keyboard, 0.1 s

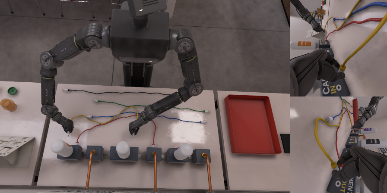R -405 1329 319, -1 78 -62, 100 -1 -2, 5, tips 12 26 105, 13 50 105, 6 38 53, -8 36 47, -18 35 42. L 6 1330 312, -1 79 -62, 100 0 -2, 3, tips 12 -29 105, 13 -53 106, 6 -37 53, -8 -34 48, -18 -34 44. Base. Camera 1381, 5 92 39, 100 -6 0

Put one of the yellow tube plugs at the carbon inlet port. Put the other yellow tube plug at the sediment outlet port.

R> f1 s5 x5 L> f1 s5 x3
